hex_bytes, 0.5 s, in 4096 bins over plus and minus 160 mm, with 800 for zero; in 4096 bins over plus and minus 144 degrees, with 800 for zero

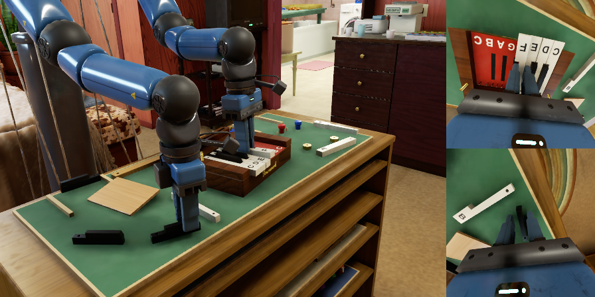R -83 383 603, 0 100 0, 42 0 -91, 28. L 37 336 830, 5 100 -5, -56 -1 -83, 11. Base. Camera 423, -2 38 92, 100 5 0

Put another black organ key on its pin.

800800800800800800FFF803800849800801802C71800800800
